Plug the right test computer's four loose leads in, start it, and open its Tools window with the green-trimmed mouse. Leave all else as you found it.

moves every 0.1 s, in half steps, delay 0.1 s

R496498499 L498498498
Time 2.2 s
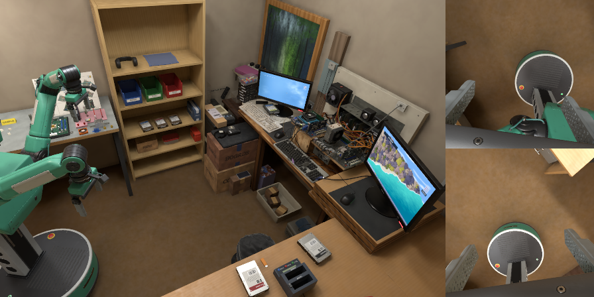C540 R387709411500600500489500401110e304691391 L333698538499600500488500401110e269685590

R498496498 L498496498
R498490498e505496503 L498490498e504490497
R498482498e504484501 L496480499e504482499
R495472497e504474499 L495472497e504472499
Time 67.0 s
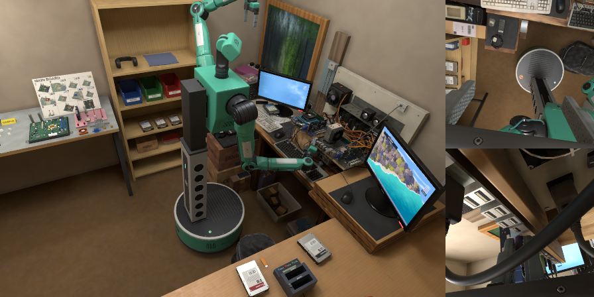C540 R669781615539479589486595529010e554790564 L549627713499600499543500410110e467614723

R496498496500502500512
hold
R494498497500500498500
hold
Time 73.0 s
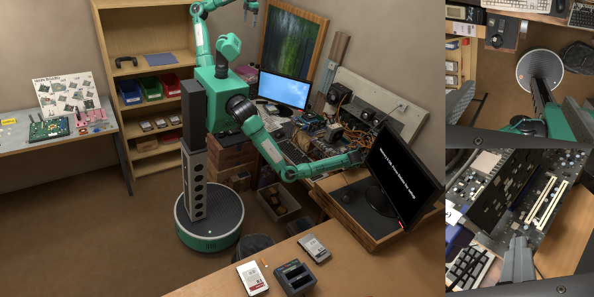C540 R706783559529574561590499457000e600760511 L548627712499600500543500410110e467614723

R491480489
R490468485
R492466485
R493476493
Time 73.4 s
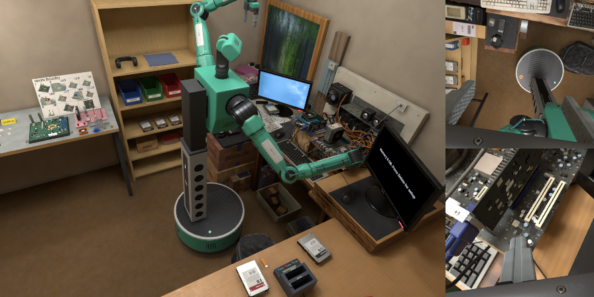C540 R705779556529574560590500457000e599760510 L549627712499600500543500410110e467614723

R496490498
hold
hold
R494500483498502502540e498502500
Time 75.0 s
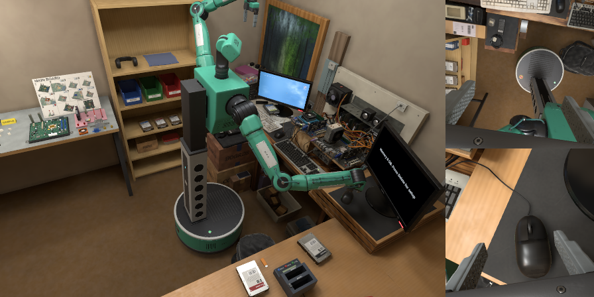C540 R693786508528585545584501445085e586754488 L549627712499600500543500410110e467614723

R486506451494504503500
R491502475
R495498493
hold
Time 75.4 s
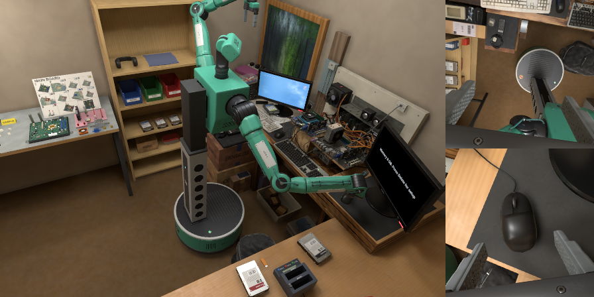C540 R691787499528586542582501443085e584752484 L549627712499600500543500410110e467614723

hold
R496506504
R497516506498500500500
R499526510
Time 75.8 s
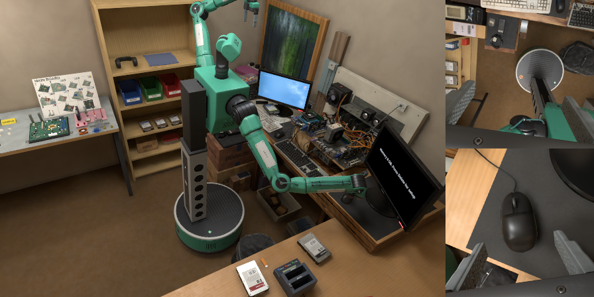C540 R691788500528586542582501443085e584752484 L549627712499600500543500410110e467614723

R502528514498500498500
R504530516
R506530515
R508530513
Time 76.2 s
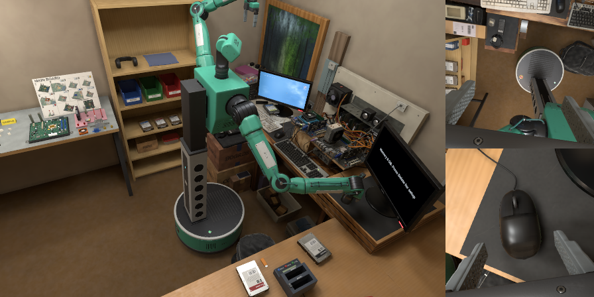C540 R692795502528587541583500443085e584754486 L549627712499600500543500410110e467614723

R508528513
R503522512
R503514510
hold
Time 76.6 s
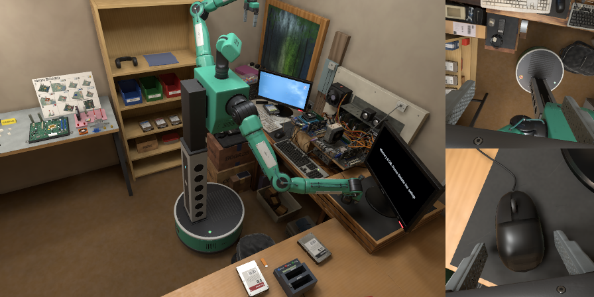C540 R694801505528587541582500443085e585756490 L549627712499600500543500410110e467614723

R498500502
hold
R496498500500500500497
hold
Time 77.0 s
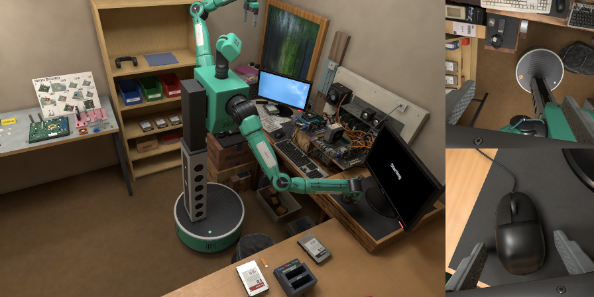C540 R694802505528587541582500443083e586756490 L549627712499600500543500410110e467614723

R498496500500500500497
hold
R498496500500500500497
hold
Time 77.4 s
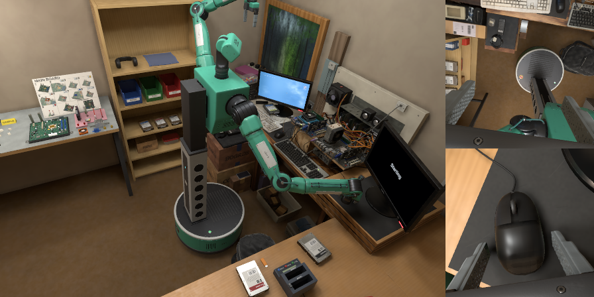C540 R694802505528587541582500443076e586756490 L549627712499600500543500410110e467614723

R496498500500500500497
hold
R498496500500500498497
hold
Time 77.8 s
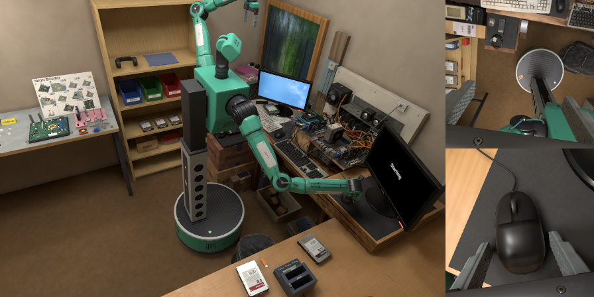C540 R694802505528587541582500443070e586756490 L549627712499600500543500410110e467614723

R498496502500500500497
hold
R498498500500500500497
hold
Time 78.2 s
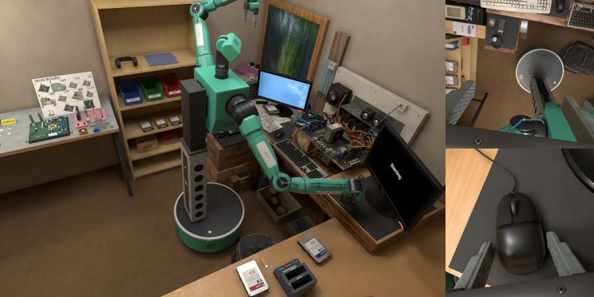C540 R694801505528587541582500443064e586756490 L549627712499600500543500410110e467614723

R496498500500500500497
hold
R498496500500500500497
hold
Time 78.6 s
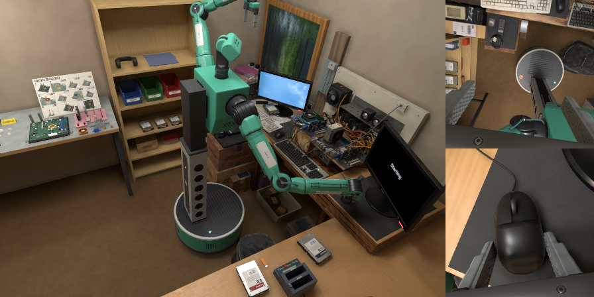C540 R694802505528587541582500443058e586756490 L549627712499600500543500410110e467614723

R498496500500500500497
hold
hold
hold
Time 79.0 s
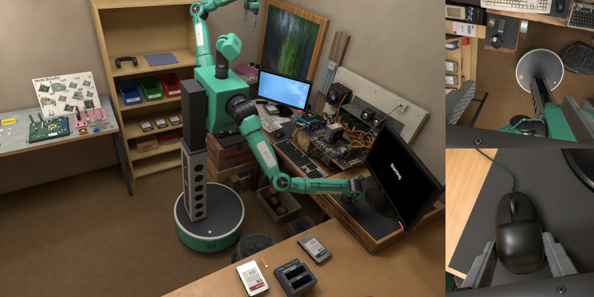C540 R694801505528587541582500443056e586756490 L549627712499600500543500410110e467614723

hold
hold
hold
hold
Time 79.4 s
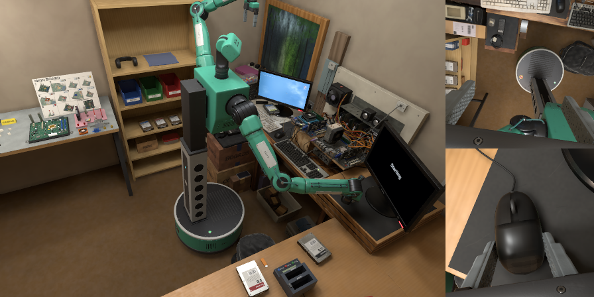C540 R694801505528587541582500443056e586756490 L549627712499600500543500410110e467614723

hold
hold
hold
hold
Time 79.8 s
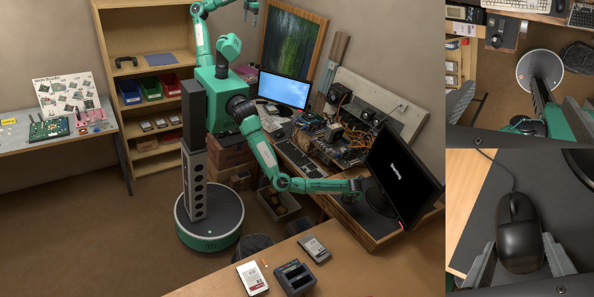C540 R694801505528587541582500443056e586756490 L549627712499600500543500410110e467614723

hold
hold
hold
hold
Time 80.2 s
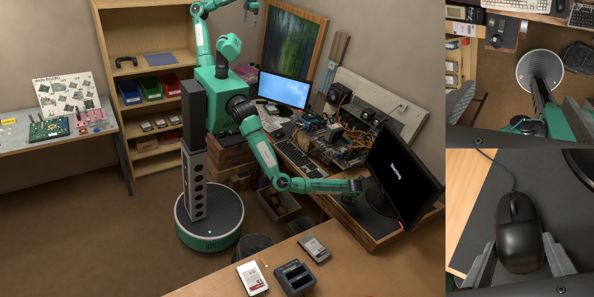C540 R694801505528587541582500443056e586756490 L549627712499600500543500410110e467614723

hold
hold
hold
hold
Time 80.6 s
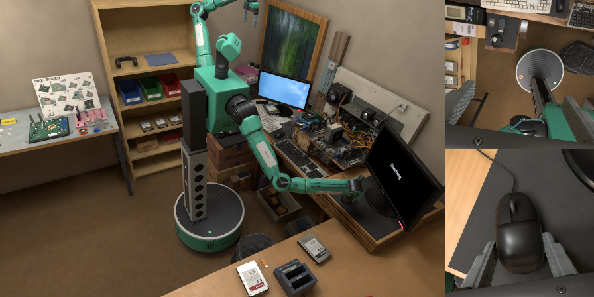C540 R694801505528587541582500443056e586756490 L549627712499600500543500410110e467614723

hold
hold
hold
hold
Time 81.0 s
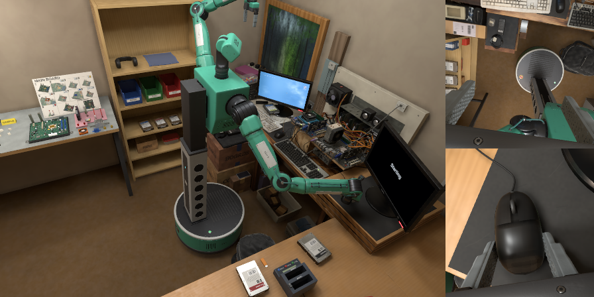C540 R694801505528587541582500443056e586756490 L549627712499600500543500410110e467614723

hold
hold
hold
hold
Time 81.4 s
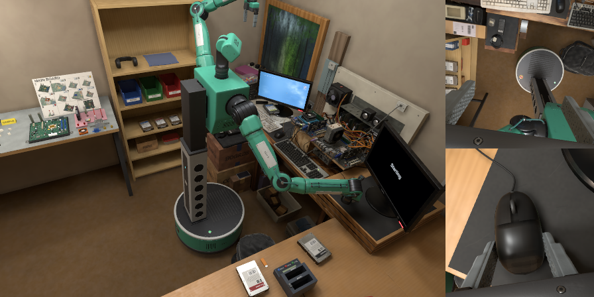C540 R694801505528587541582500443056e586756490 L549627712499600500543500410110e467614723

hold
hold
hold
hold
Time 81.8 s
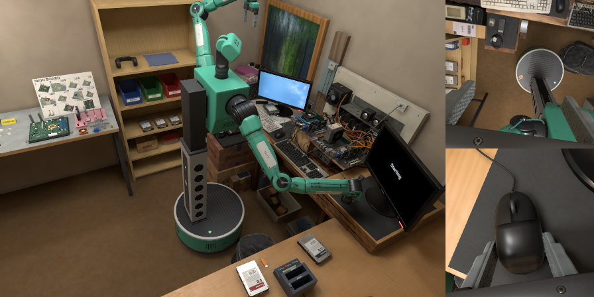C540 R694801505528587541582500443056e586756490 L549627712499600500543500410110e467614723

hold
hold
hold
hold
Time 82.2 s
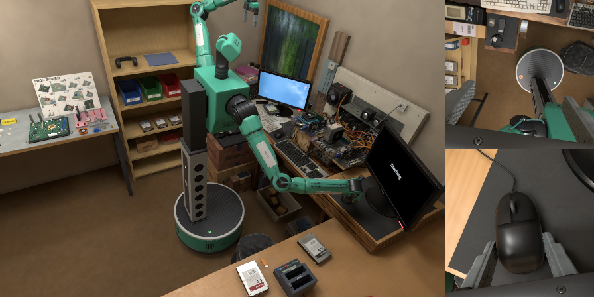C540 R694801505528587541582500443056e586756490 L549627712499600500543500410110e467614723

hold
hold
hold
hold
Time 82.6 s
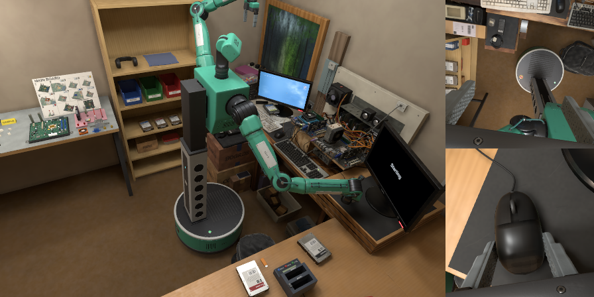C540 R694801505528587541582500443056e586756490 L549627712499600500543500410110e467614723

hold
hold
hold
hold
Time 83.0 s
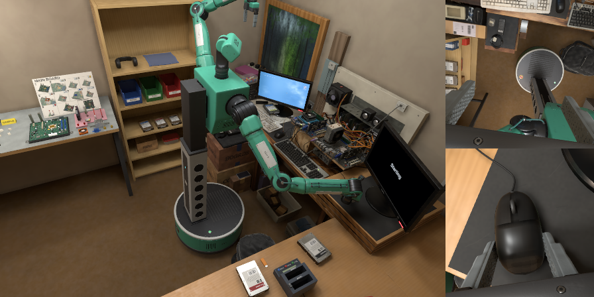C540 R694801505528587541582500443056e586756490 L549627712499600500543500410110e467614723

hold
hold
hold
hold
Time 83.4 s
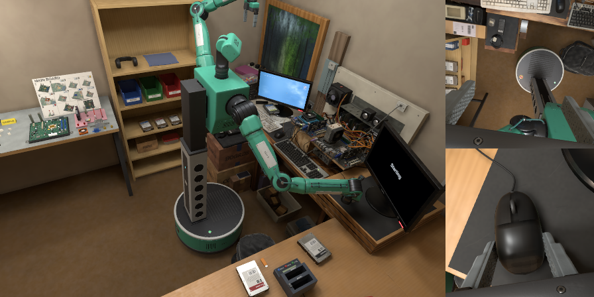C540 R694801505528587541582500443056e586756490 L549627712499600500543500410110e467614723

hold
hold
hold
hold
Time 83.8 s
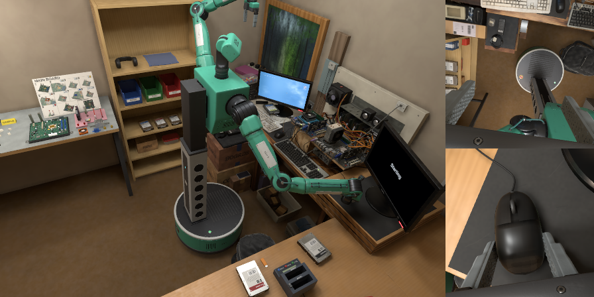C540 R694801505528587541582500443056e586756490 L549627712499600500543500410110e467614723

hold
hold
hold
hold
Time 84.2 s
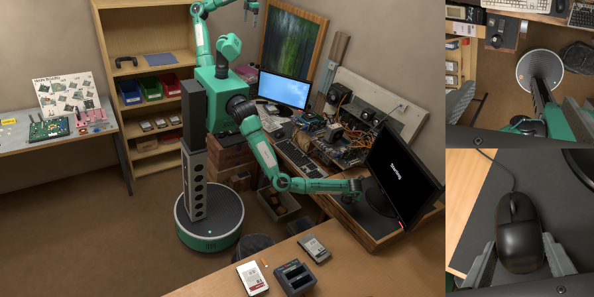C540 R694801505528587541582500443056e586756490 L549627712499600500543500410110e467614723

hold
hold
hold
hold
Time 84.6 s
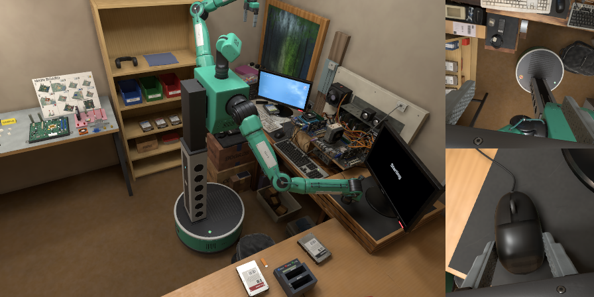C540 R694801505528587541582500443056e586756490 L549627712499600500543500410110e467614723

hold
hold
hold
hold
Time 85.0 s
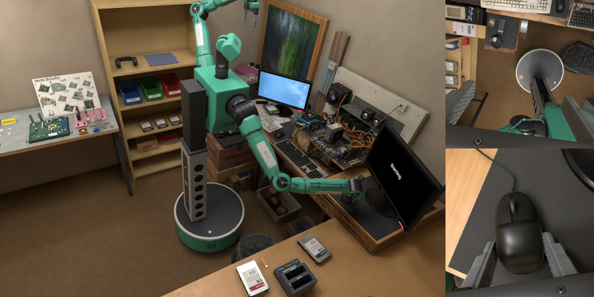C540 R694801505528587541582500443056e586756490 L549627712499600500543500410110e467614723

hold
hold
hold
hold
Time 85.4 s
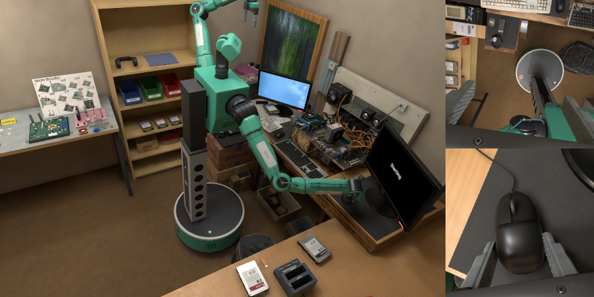C540 R694801505528587541582500443056e586756490 L549627712499600500543500410110e467614723

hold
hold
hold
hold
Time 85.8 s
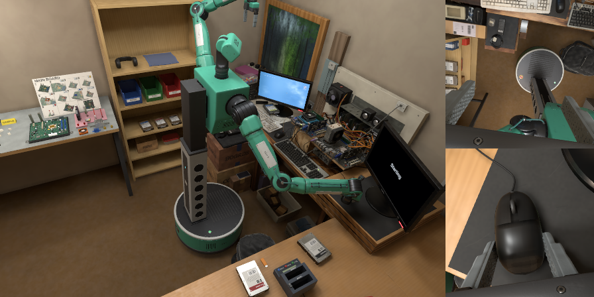C540 R694801505528587541582500443056e586756490 L549627712499600500543500410110e467614723

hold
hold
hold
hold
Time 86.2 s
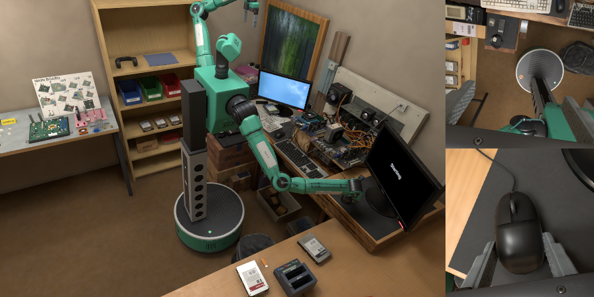C540 R694801505528587541582500443056e586756490 L549627712499600500543500410110e467614723

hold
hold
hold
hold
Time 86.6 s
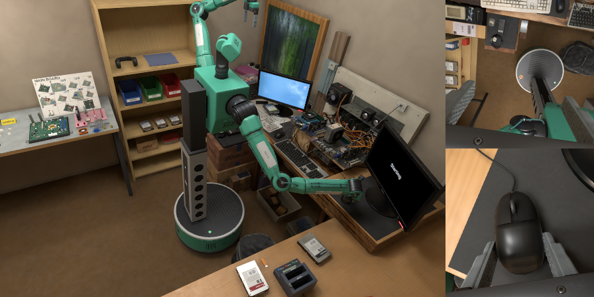C540 R694801505528587541582500443056e586756490 L549627712499600500543500410110e467614723

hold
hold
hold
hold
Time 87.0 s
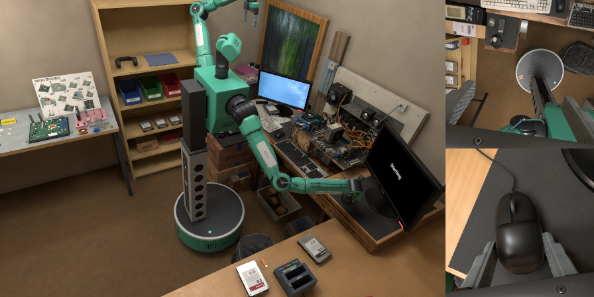C540 R694801505528587541582500443056e586756490 L549627712499600500543500410110e467614723

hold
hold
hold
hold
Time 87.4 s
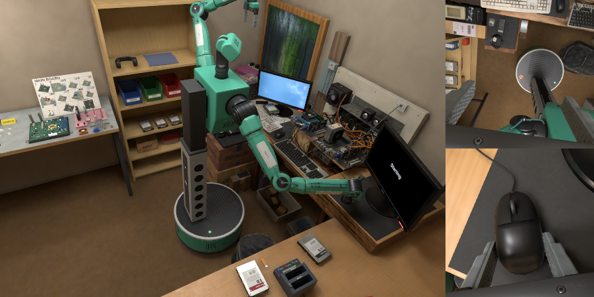C540 R694801505528587541582500443056e586756490 L549627712499600500543500410110e467614723

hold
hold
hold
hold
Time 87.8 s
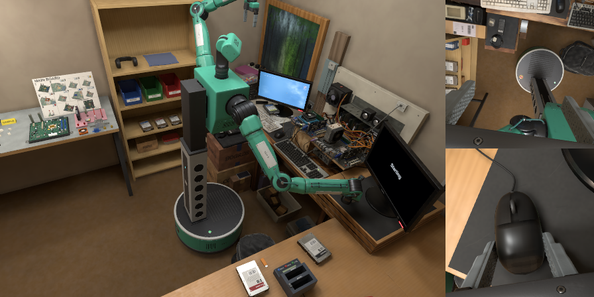C540 R694801505528587541582500443056e586756490 L549627712499600500543500410110e467614723

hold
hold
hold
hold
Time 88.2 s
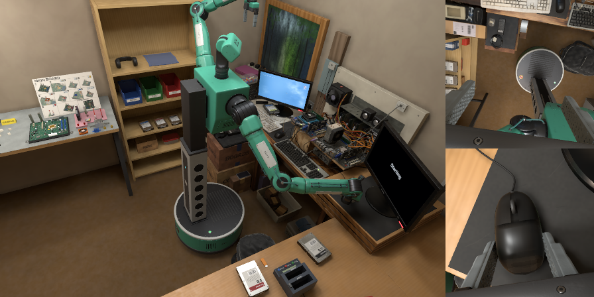C540 R694801505528587541582500443056e586756490 L549627712499600500543500410110e467614723

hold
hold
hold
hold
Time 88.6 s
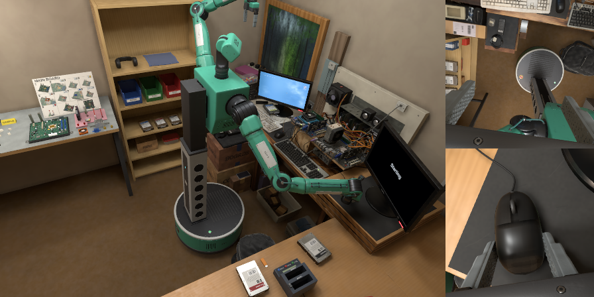C540 R694801505528587541582500443056e586756490 L549627712499600500543500410110e467614723

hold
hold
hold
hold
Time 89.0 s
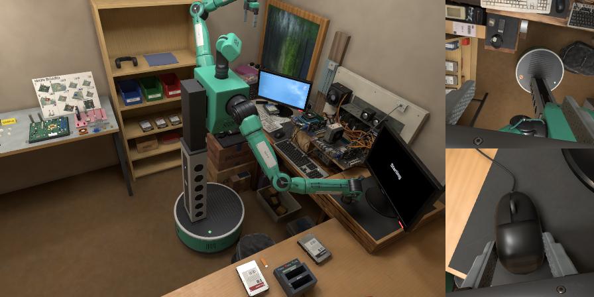C540 R694801505528587541582500443056e586756490 L549627712499600500543500410110e467614723

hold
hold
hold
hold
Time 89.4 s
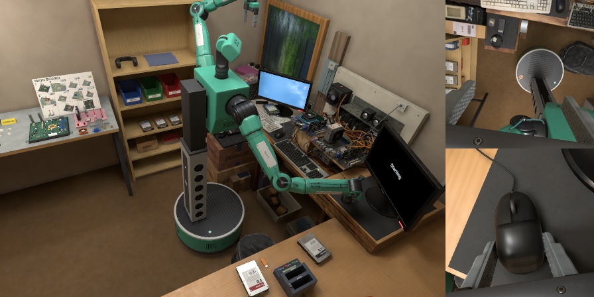C540 R694801505528587541582500443056e586756490 L549627712499600500543500410110e467614723

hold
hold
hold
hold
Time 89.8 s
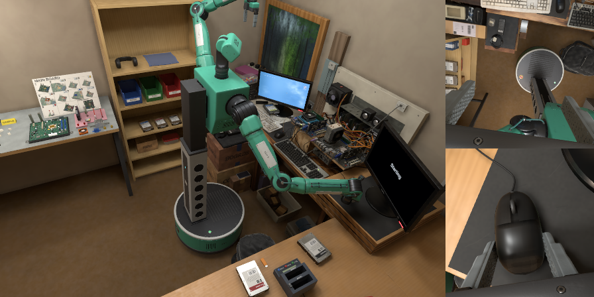C540 R694801505528587541582500443056e586756490 L549627712499600500543500410110e467614723

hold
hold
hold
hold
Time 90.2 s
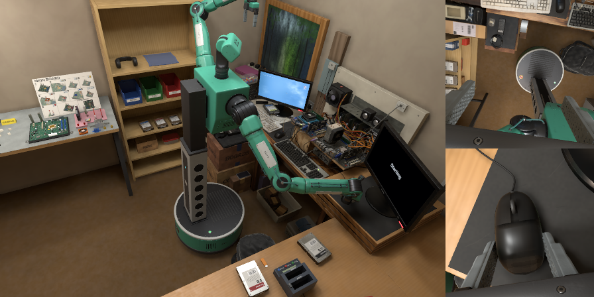C540 R694801505528587541582500443056e586756490 L549627712499600500543500410110e467614723

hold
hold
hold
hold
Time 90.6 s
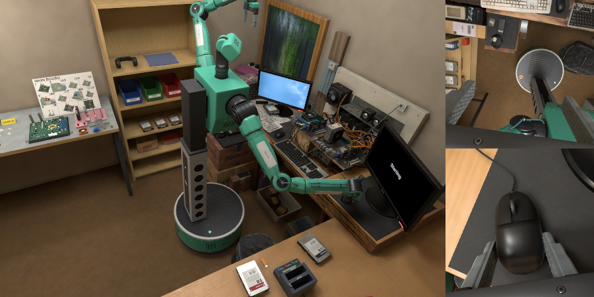C540 R694801505528587541582500443056e586756490 L549627712499600500543500410110e467614723

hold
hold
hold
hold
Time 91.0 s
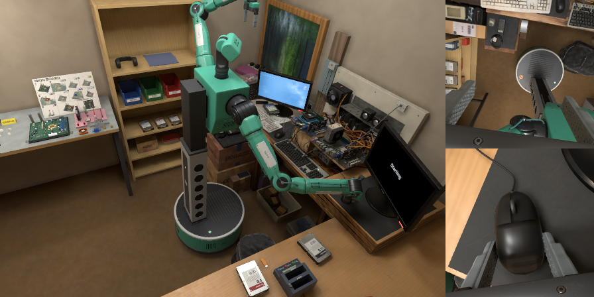C540 R694801505528587541582500443056e586756490 L549627712499600500543500410110e467614723

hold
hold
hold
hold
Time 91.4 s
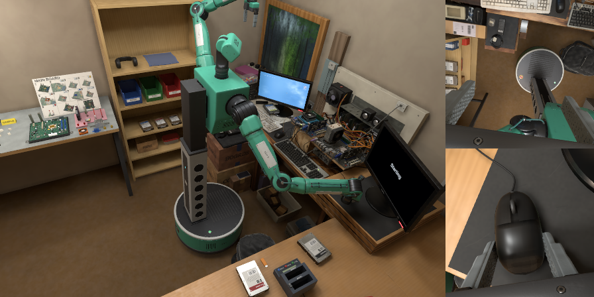C540 R694801505528587541582500443056e586756490 L549627712499600500543500410110e467614723

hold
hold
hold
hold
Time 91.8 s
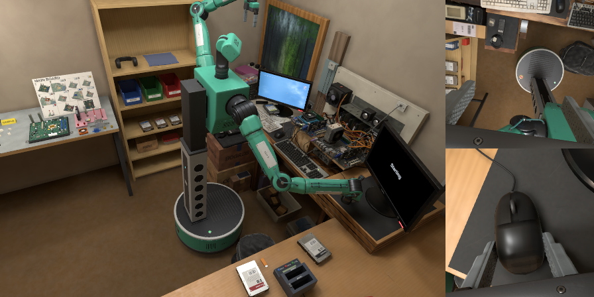C540 R694801505528587541582500443056e586756490 L549627712499600500543500410110e467614723

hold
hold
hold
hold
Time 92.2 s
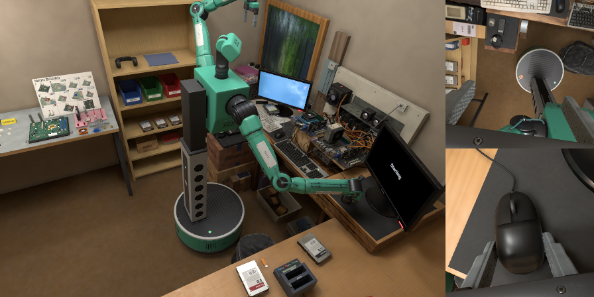C540 R694801505528587541582500443056e586756490 L549627712499600500543500410110e467614723

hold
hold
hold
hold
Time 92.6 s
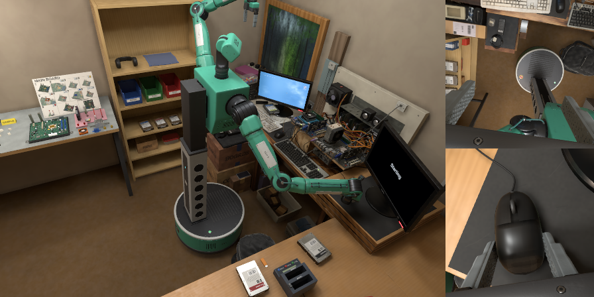C540 R694801505528587541582500443056e586756490 L549627712499600500543500410110e467614723

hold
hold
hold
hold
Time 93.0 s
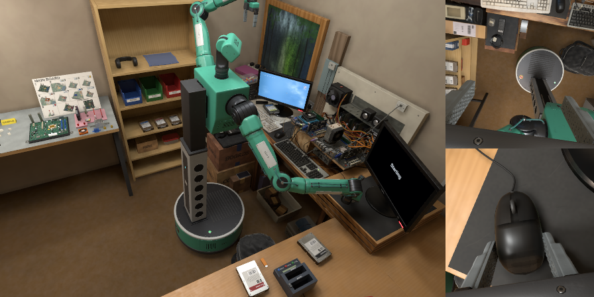C540 R694801505528587541582500443056e586756490 L549627712499600500543500410110e467614723

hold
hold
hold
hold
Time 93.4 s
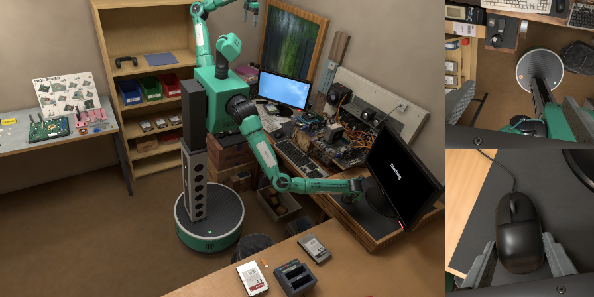C540 R694801505528587541582500443056e586756490 L549627712499600500543500410110e467614723

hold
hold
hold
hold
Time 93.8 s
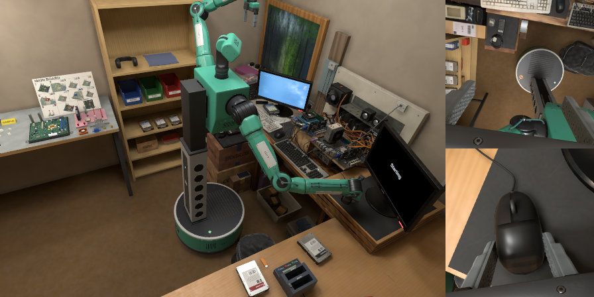C540 R694801505528587541582500443056e586756490 L549627712499600500543500410110e467614723

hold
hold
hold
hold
